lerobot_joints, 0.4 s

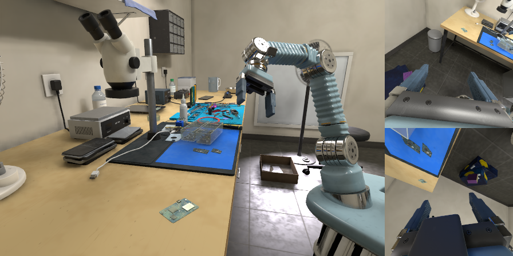R joints -4 -7 -7 93 19 65 85, 480 -238 141, 49 55 -68, -87 26 -42, 94. L joints 34 -40 14 110 34 69 127, 337 247 198, 72 -37 -58, -41 -91 6, 94. Torso joints 234. Camera 960 213 263, -49 -83 -28, -86 51 -1
{"right_j1.pos": -4.4, "right_j2.pos": -6.7, "right_j3.pos": -7.2, "right_j4.pos": 93.1, "right_j5.pos": 18.8, "right_j6.pos": 64.8, "right_j7.pos": 85.1, "right_grip.pos": 100, "left_j1.pos": 34.3, "left_j2.pos": -40.1, "left_j3.pos": 13.5, "left_j4.pos": 109.8, "left_j5.pos": 34.2, "left_j6.pos": 68.5, "left_j7.pos": 127.0, "left_grip.pos": 100, "t1.pos": 234.0}

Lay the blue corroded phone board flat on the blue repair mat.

{"right_j1.pos": -7.7, "right_j2.pos": 1.8, "right_j3.pos": -4.1, "right_j4.pos": 89.2, "right_j5.pos": 10.3, "right_j6.pos": 54.6, "right_j7.pos": 64.3, "right_grip.pos": 100, "left_j1.pos": 34.3, "left_j2.pos": -40.1, "left_j3.pos": 13.5, "left_j4.pos": 109.7, "left_j5.pos": 34.2, "left_j6.pos": 68.6, "left_j7.pos": 127.0, "left_grip.pos": 100, "t1.pos": 234.0}
